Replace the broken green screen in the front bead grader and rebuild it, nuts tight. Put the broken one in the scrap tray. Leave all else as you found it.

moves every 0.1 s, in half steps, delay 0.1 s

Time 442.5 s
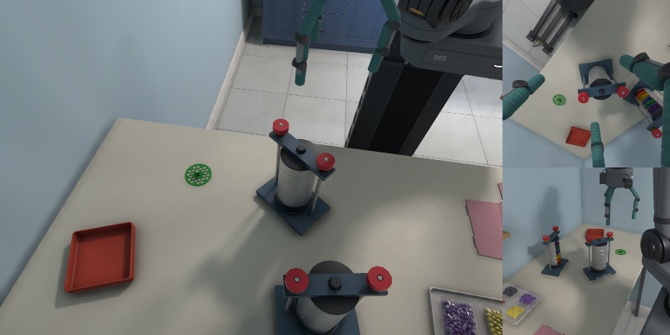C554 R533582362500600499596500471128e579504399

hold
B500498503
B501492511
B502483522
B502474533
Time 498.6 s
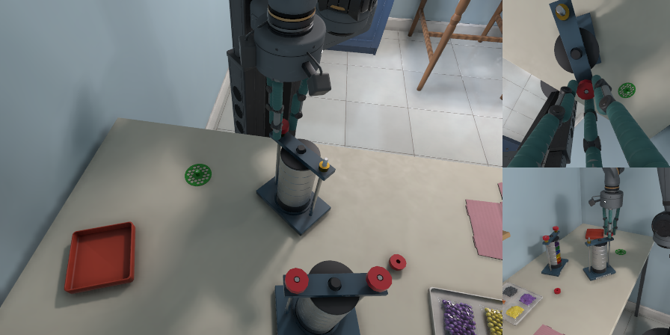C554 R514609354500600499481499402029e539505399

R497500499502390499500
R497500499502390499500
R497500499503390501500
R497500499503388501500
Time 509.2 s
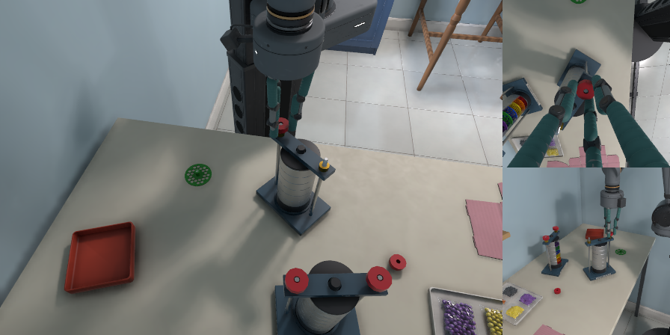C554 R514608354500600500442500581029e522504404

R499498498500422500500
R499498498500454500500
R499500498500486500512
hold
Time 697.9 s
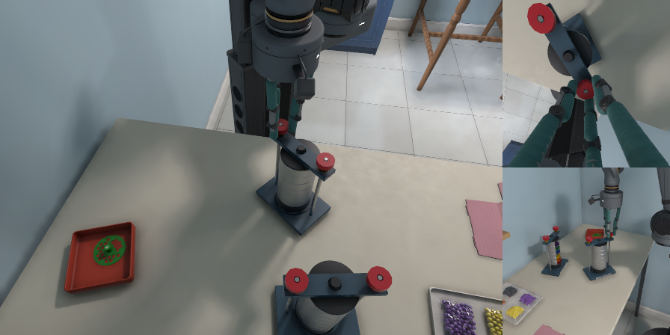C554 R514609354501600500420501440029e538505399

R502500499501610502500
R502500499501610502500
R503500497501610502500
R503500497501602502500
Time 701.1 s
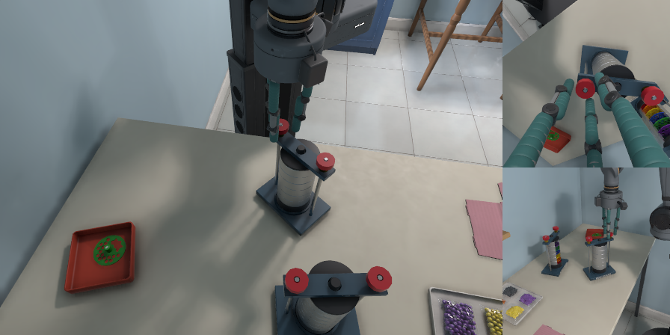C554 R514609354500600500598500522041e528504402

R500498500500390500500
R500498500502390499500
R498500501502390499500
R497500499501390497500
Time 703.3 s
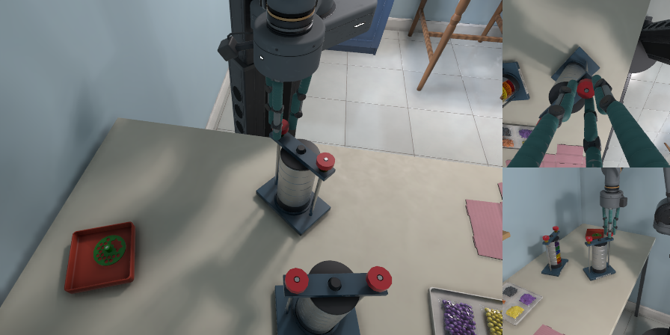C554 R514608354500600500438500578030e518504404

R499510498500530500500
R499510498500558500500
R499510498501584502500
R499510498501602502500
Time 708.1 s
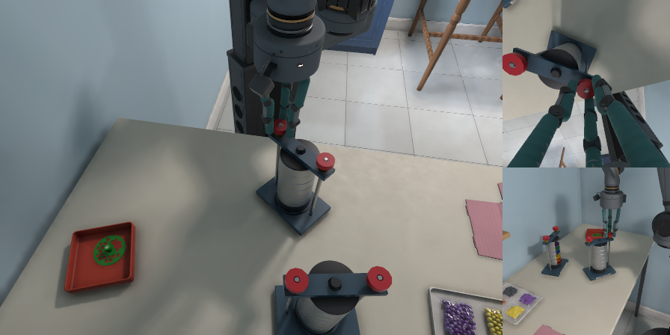C554 R514609354500600500402500480029e539506398

R499512498500568500500
R499512498500578500500
R499510498500572500500
R499510498500558500500
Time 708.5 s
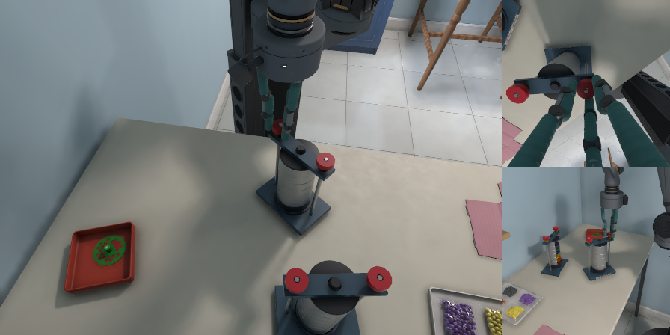C554 R514609354499600499406500533030e540506398

R499510498502540499500
hold
hold
R502508499500502500512
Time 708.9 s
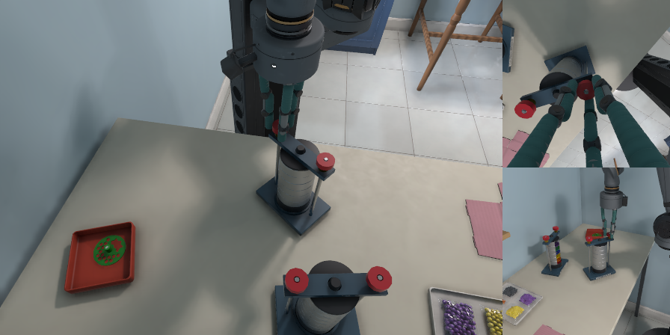C554 R514610354500600500410500544030e540507398

hold
hold
hold
R500496500
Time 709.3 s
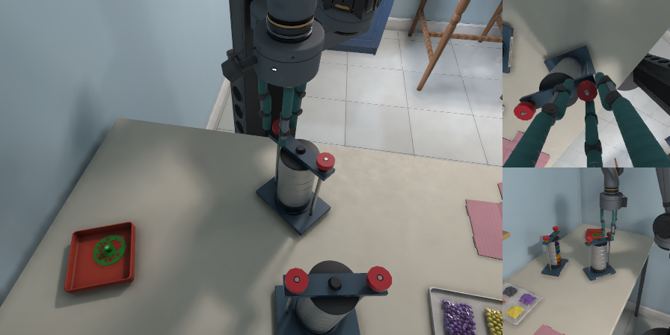C554 R514610354500600500410500544042e540507397

R500484500
R499472498
R500472500500492500500
R500478500500480500500
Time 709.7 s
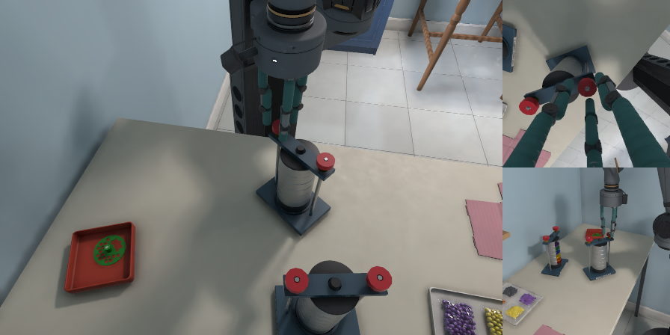C554 R514605354500600500408500540042e541506399

R502482499500458500500
R503486497502434499500
R504486494502416499500
R505486491502406499500
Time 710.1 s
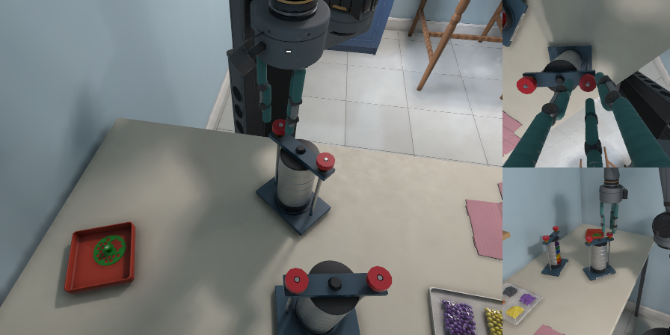C554 R515602353500600500401500489042e541505401

R509488490500400500500
R511488489499398498500
R510490487501398497500
R509492486502400499500
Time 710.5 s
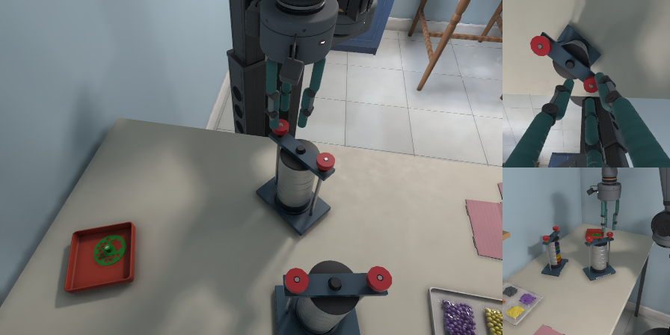C554 R517599350500600501436500423042e540505401

R512494487500400500500
R514492486499400498500
R512492487501400497500
R510494487502400499500
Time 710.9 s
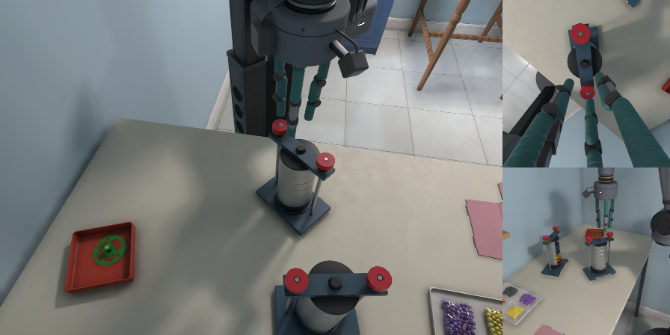C554 R520597348500600501497501400042e538505400

R511496485500400500500
R513494484499400498500
R514494486501400497500
R512496487502398499500e481500495
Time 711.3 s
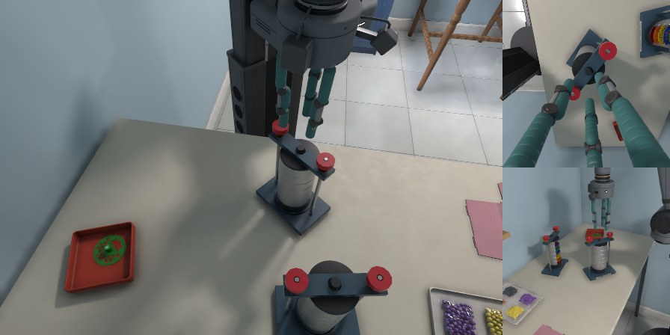C554 R522596345500600501567501426042e536505399

R511496485500400500500
R511494485499400498500
R514496486501400497500
R514496486502400499500
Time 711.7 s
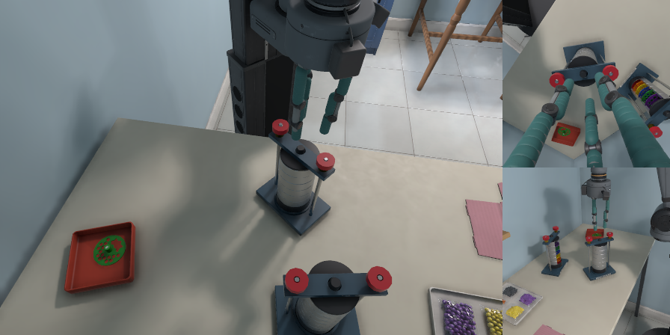C554 R526595341499600501600501501042e533505397

R511498485502400499500
R511498485499400498500
R513498484499400498500
R513498484502398499500
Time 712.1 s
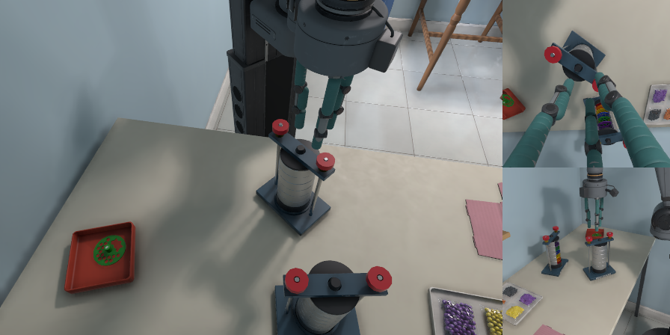C554 R528595338500600500578500563042e530505395

R513500484502398499500
R513502484501400497500
R512504487499400498500
R512506487500400500500
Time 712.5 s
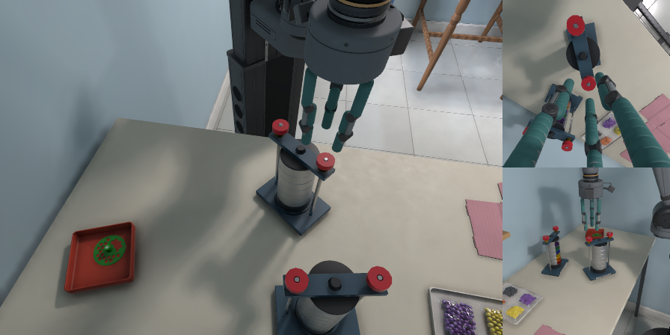C554 R531595335500600500503500600042e528506392

R511510489500400500500
R509514490500402500500
R504514494500416500500
R501512497502432499500
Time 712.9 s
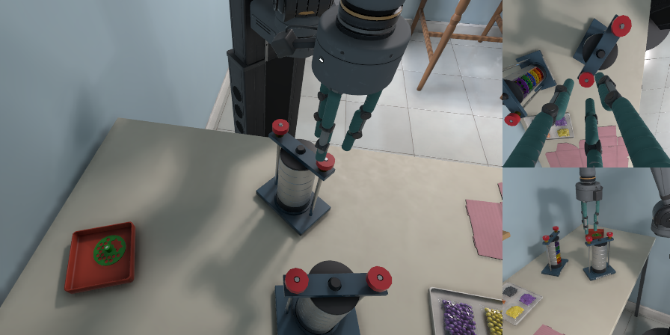C554 R533598333499600500440499580042e527507389

R500514500501456497500
R500514500499480498500
R500508500
hold
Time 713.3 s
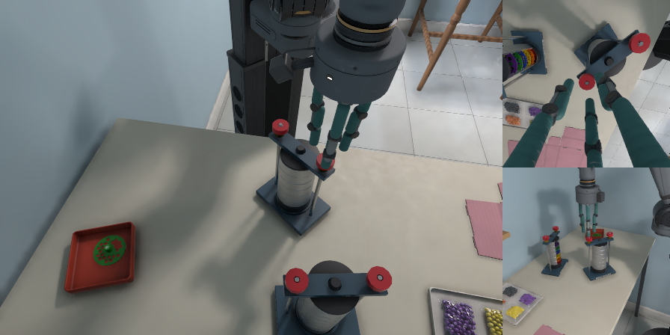C554 R533600333500600500429500570042e526508388

R500500500500500500500
hold
R500502500500498500500
R500508500500486500500
R503516501500476500500
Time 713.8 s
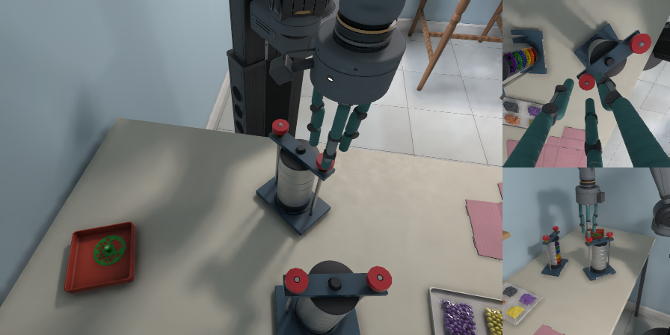C554 R533601333500600500424500565042e526508388

R501524502500476500500
R501530502500480500500
R500528500500488500500
R500524500
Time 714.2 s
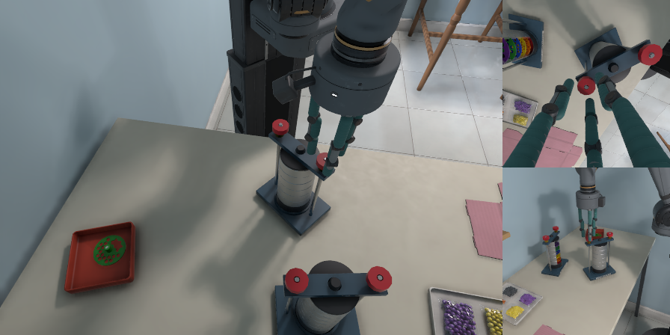C554 R533607333500600500417500555042e526509386

R500514500
hold
hold
R500498500500500500485
R500500500
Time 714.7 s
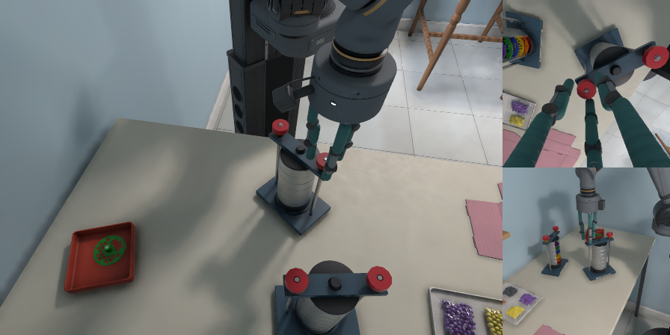C554 R533609333500600500417500555042e526509386

hold
hold
hold
R500504500
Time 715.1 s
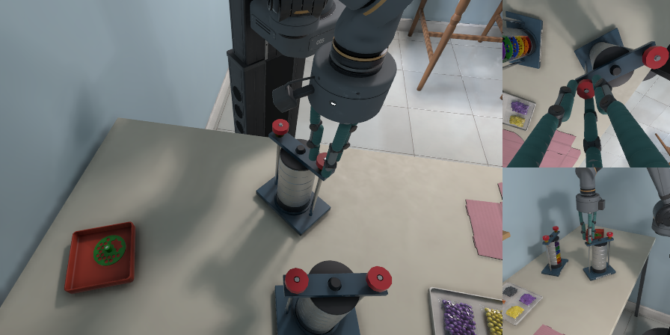C554 R533609333500600500417500555030e526509386

R500508500500504500500
R500510500500526500500
R500510500500554500500
R500510500500582500500
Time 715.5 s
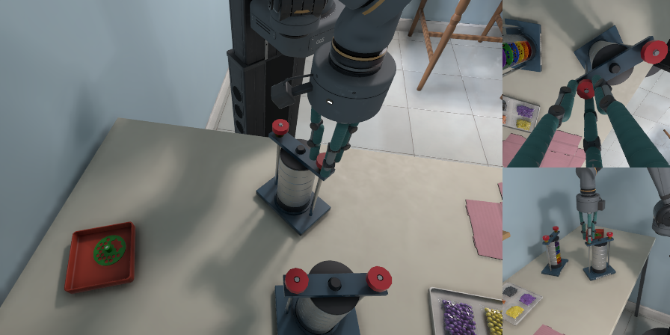C554 R533609333500600500429500570030e527509386

R500510500500602500500
R502510499500610500500
R502510499500612500500
R502510499500614500500
